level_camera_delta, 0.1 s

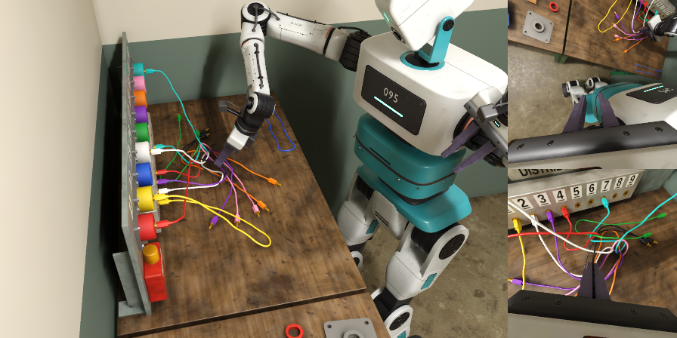R -105 888 1069, -48 86 15, 30 0 95, 2. L 421 614 742, -23 91 34, -48 -41 77, 28. Base. Camera 953, 0 65 76, 100 0 0

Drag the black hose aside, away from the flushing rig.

R505495497499499498498 L500500500500500500501 B500500500
